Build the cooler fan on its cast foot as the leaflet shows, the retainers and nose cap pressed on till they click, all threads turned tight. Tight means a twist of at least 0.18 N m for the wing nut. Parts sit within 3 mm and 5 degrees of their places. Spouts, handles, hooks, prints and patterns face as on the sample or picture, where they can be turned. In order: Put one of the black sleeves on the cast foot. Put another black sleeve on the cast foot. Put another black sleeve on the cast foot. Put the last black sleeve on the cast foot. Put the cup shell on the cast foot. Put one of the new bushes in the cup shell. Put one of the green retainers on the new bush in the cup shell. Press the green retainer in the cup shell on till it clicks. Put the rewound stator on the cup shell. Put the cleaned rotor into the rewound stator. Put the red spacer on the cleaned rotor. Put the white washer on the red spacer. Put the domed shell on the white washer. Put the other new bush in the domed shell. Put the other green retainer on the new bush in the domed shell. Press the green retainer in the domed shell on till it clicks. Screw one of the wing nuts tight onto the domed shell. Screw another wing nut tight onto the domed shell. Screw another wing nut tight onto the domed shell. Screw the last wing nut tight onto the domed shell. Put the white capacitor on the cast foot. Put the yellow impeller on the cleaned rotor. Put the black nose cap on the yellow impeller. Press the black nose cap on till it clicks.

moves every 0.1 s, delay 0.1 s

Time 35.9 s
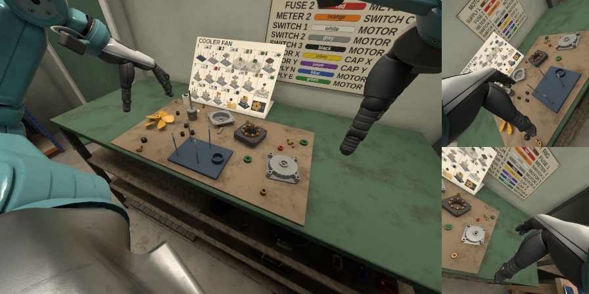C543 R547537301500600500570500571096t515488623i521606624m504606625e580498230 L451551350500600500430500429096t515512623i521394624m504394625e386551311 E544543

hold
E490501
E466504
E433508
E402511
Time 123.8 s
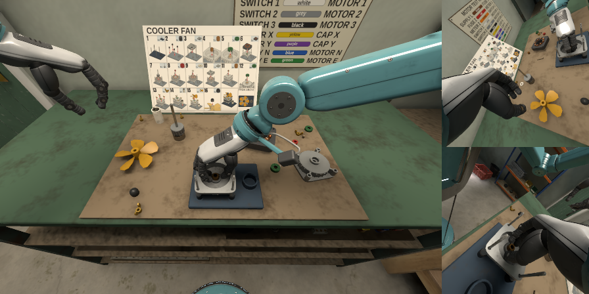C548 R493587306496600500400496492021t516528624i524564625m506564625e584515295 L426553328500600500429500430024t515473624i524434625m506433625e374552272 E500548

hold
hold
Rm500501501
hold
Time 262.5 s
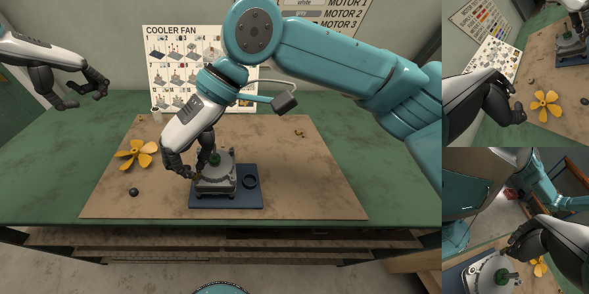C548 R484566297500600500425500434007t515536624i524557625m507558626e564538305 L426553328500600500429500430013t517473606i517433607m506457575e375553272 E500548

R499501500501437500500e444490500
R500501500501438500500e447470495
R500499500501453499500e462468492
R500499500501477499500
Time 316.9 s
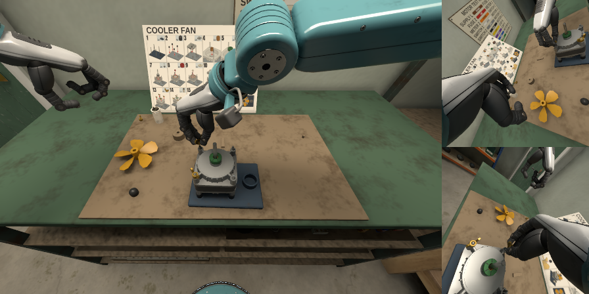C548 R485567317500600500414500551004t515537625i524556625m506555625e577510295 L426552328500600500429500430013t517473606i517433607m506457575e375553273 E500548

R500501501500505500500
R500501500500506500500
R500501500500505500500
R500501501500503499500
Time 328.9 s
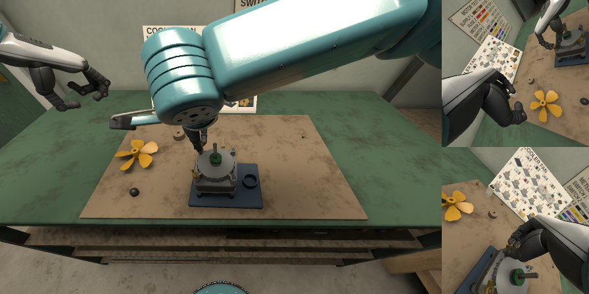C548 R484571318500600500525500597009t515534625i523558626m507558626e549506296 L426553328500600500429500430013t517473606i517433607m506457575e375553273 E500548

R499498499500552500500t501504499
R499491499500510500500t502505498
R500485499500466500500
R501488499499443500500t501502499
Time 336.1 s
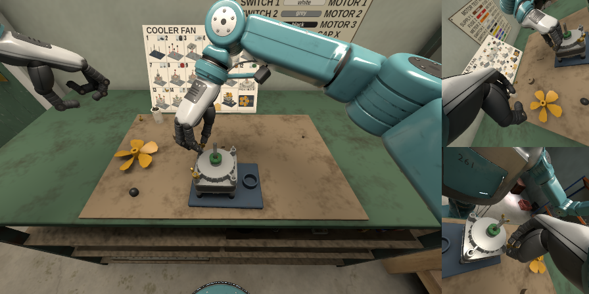C548 R484571317501600501416501445009t515535624i523558626m506560626e566534304 L426552328500600500429500430013t517473606i517433607m506457575e375553273 E500548

R500500500500557501500m501497499e542480489
R501500500500553502500
R501499500500549501500e517464487
R500499500500547501500t500501501m499496499
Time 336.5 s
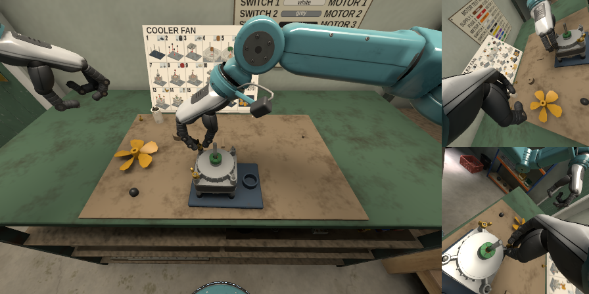C548 R484571317501600500402501518009t515535624i523558626m507560626e578523300 L426552328500600500429500430013t517473606i517433607m506457575e375553273 E500548

R500500500500547501500t500501500m499496498
R500500499500548501500t500502500e487483498
R500500500500549500500m500496498
R499500500500553500500
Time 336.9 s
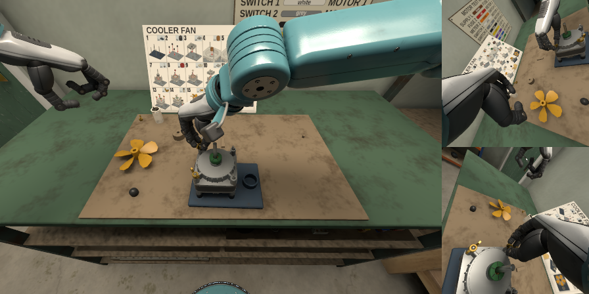C548 R484570317500600500435500576009t515535625i523558626m507559625e573513298 L426552328500600500429500430013t517473606i517433607m506457575e375553273 E500548

R499499500500558500500
R499499500501561500500t501503499m499496498
R499500500501563500500
R499500500500563500500e444506499
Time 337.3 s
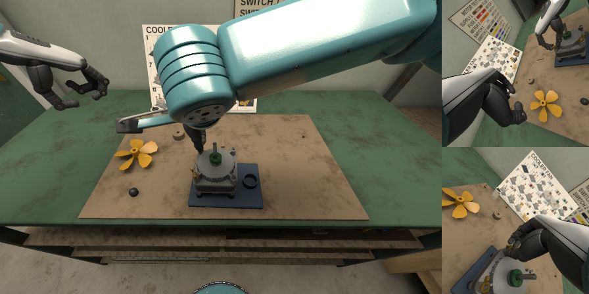C548 R484570317500600500514500599010t514534625i523558626m506558625e553507297 L426552328500600500429500430013t517473606i517433607m506457575e375553273 E500548

R499499500500563500500m499496499
R500494499500533499500t502504499
R500487499500485499500t502505499m500496499
R501485499499451500500
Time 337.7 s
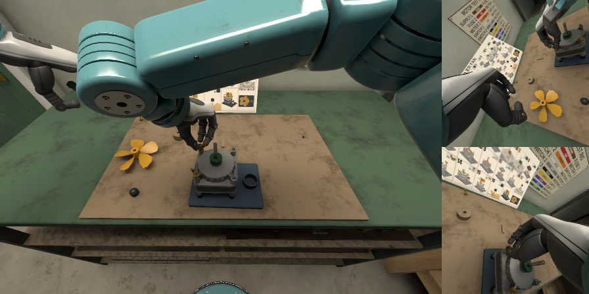C548 R484568317500600500552500585006t516537624i523558626m506557625e543509297 L426553328500600500429500430013t517473606i517433607m506457575e375553273 E500548

R501492499500440500500t499500500e554499505
R500498500500438500500t499498501m500502501e558508505
R500500500500438500500t499498500m500503501
R501500500499440501500m500503501
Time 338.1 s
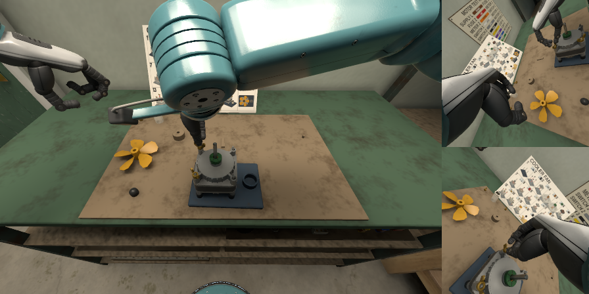C548 R484566317501600500468500595006t515537625i523558626m506556625e565512299 L426553328500600500429500430013t517473606i517433607m506457575e375553273 E500548

R501501500499443501500t500499500
R500500501500446501500
R500500501500448500500
R500500501500450500500e505526505
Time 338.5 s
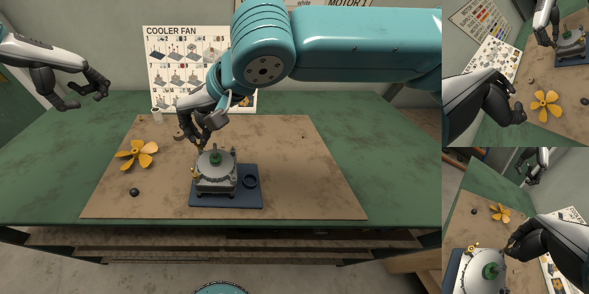C548 R484566317501600500410500544007t515536624i523558626m506557625e578524300 L426553329500600500429500430013t517473606i517433607m506457575e375553273 E500548

R500501502500450500500e495520506
R500501502500450500500
R499500500500448500500
R499500500500443500500
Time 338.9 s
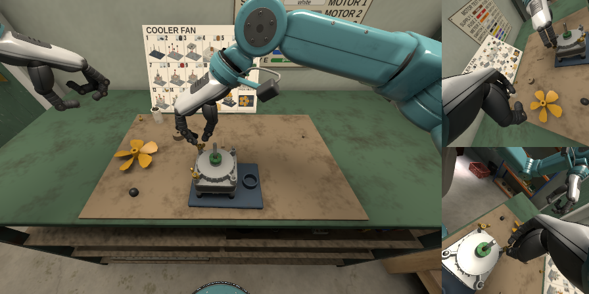C548 R484566318500600500403500475007t515536624i523558626m506557625e572533303 L426552328500600500429500430013t517473606i517433607m506457575e375553273 E500548

R499500500500439500500e447509507
R499500500500438500500
R500500500501447500500e444491498
R500500499501469500500
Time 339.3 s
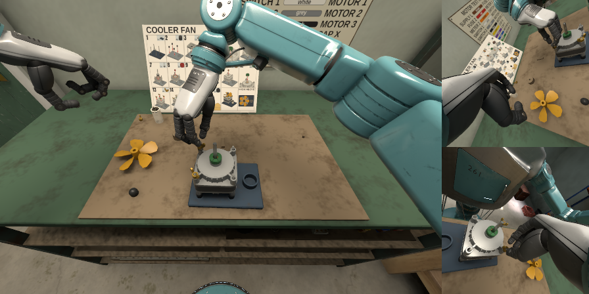C548 R484566317499600499453499412007t515536624i523558626m506557625e550535305 L426552328500600500429500430013t517473606i517433607m506457575e375553273 E500548

hold
hold
hold
R499509500500498499500e498499500
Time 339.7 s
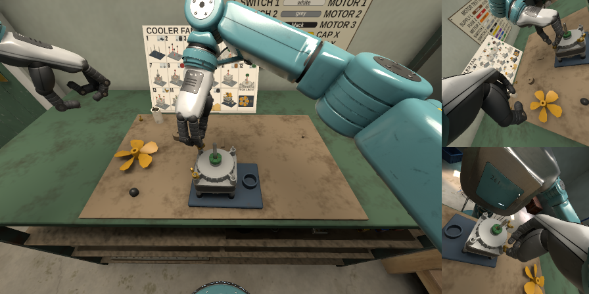C548 R484566318499600500462500408007t515536624i523558626m506557625e547534304 L426553328500600500429500430013t517473606i517433607m506457575e375553273 E500548

R500516500500500499500e503499500
R500514501500521500500e528502502
R501505501501546500500e553504502
R502501500500560500500e562501499
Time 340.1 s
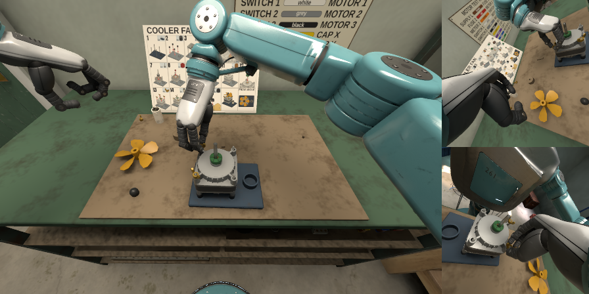C548 R484571318500600501437501422009t515535625i523558626m506559626e557534305 L426552328500600500429500430013t517473606i517433607m506457575e375553273 E500548

R501499500500563501500
R501500500500559501500
R501500500500554501500e535472487
R500499500500550501500
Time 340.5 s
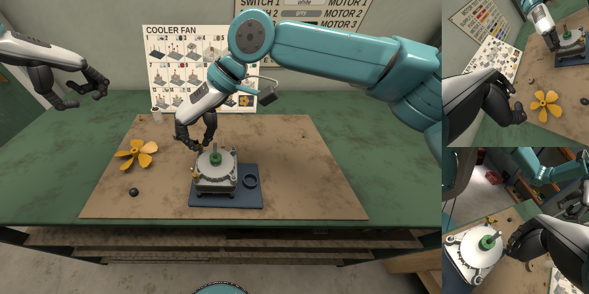C548 R484571317501600501400501494009t515535625i523558626m506560626e576528301 L426552328500600500429500430013t517473606i517433607m506457575e375553273 E500548

R500499500500547501500t501501500m501497499
R500500500500546501500
R500500500500546501500e491473493
R500500499500547501500t500502499m499496498e481487500
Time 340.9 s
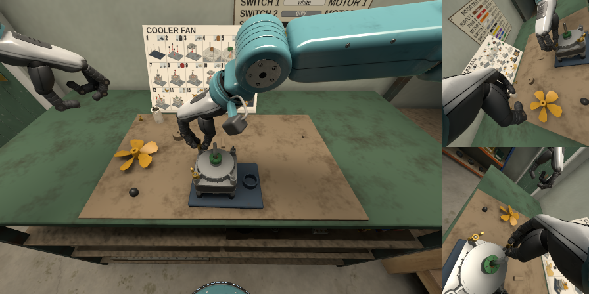C548 R484571317501600500418500557009t515535625i523558626m507559626e577514297 L426552328500600500429500430013t517473606i517433607m506457575e375553273 E500548

R500500499500550500500
R499499499500555500500
R499500500500560500500
R499500500500563500500t501502500e441485495
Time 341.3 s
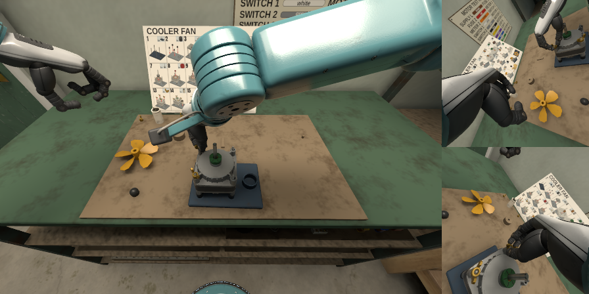C548 R484571318500600500480500598009t515535624i523558626m507559625e562509298 L426553329500600500429500430013t517473606i517433607m506457575e375553273 E500548

R499499500500564500500m500496499e440499497
R499499500500564500500t501504499
R499498499500552499500
R500491499500509499500t502505499
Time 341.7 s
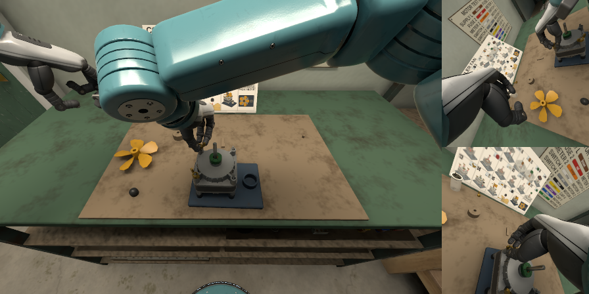C548 R484570317500600500560500580009t514534625i523558626m507558626e540509296 L426552328500600500429500430013t517473606i517433607m506457575e375553273 E500548

R500485499500466500500t502505499
R501487499500443500500t501502500m499497498
R501495499500438500500t500499501m499500500e557505506
R500500500499438500500t499498501m500502501e559513505
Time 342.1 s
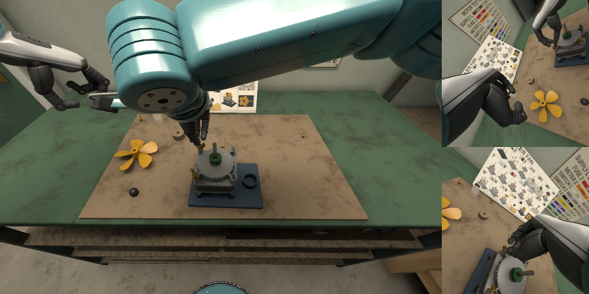C548 R484566317500600500500500600004t516538624i523558626m506555624e557509298 L426552328500600500429500430013t517473606i517433607m506457575e375553273 E500548

R500500500499439500500m500503501
R501500500500442500500t500499500
R501501500500444501500
R500501501499447501500
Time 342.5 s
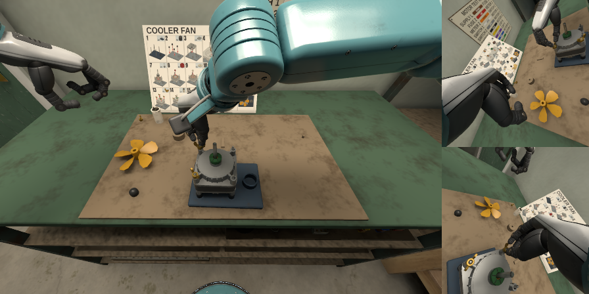C548 R484566317501600501426500567007t515536625i523558626m506558625e576519299 L426552328500600500429500430013t517473606i517433607m506457575e375553273 E500548

R500500501499449500500
R500500501500450500500e499523506
R500500501500450500500
R500500501500450500500
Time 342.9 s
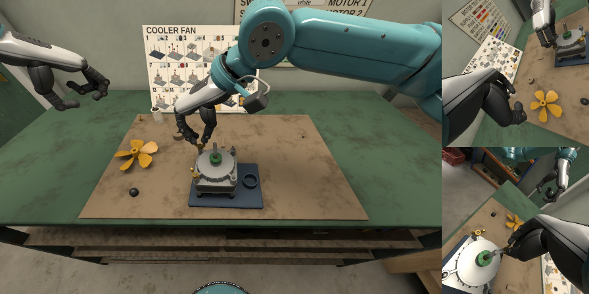C548 R484566317500600500400500502007t515536625i523558626m506558625e577529302 L426552328500600500429500430013t517473606i517433607m506457575e375553273 E500548

R499500500500446500500e465519510
R499501500500441500500
R499501500500438500500
R499501500500439500500e438496499
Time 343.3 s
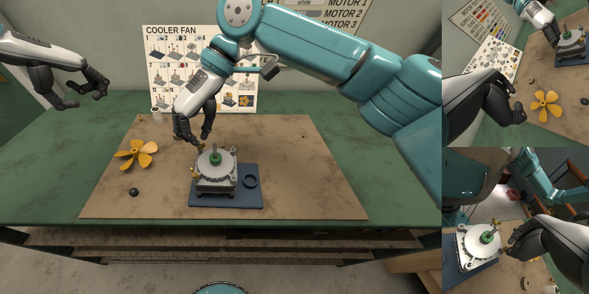C548 R484566318500600500430499429007t515536625i523558626m506558625e558536305 L426552328500600500429500430013t517473606i517433607m506457575e375553273 E500548

R500500500500458500500
R500499500501481500500
R501500500
hold
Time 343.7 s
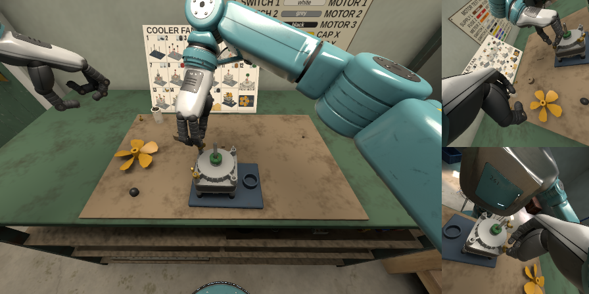C548 R484566317499600499462499407007t515536625i523558626m506558625e547534304 L426552328500600500429500430013t517473606i517433607m506457575e375553273 E500548

hold
R500509500501498499500e500497500
R500517500500500499500e503498500
R501514501500521500500e528502502
